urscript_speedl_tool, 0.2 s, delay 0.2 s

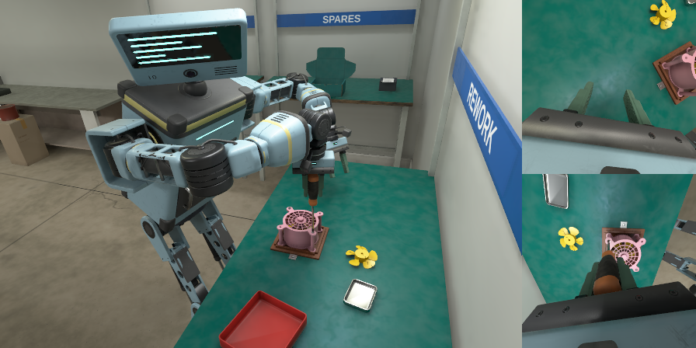R 116 525 823, 2 100 4, -99 1 11, 29. L 252 625 1105, 22 87 -43, -89 0 -46, 55. Base. Camera 751, -3 49 87, 100 6 0

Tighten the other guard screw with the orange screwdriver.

speedl(in_tool([-0.001, -0.001, -0.030, -0.07, -0.01, -1.02]), a=5) # right
rq_move(255) # right
speedl(in_tool([0.000, 0.000, 0.000, 0.00, 0.00, 0.00]), a=5) # left
rq_move(127) # left
set_base([0.000, 0.000, 0.00])
